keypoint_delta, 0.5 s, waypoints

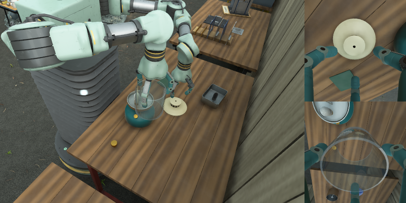R 31 480 487, 0 100 0, 65 0 -76, 104, tips 0 -61 147, 51 29 147, -52 29 147. L 178 671 702, -1 100 0, -64 0 -77, 73, tips 0 45 147, 38 -22 147, -39 -22 147. Base. Camera 790, 5 73 68, 100 -7 0

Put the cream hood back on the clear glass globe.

R473430598510500489491501512t500511500i482492499m517493500 L503526502499501496504500503i501500500m500500500 B500500500
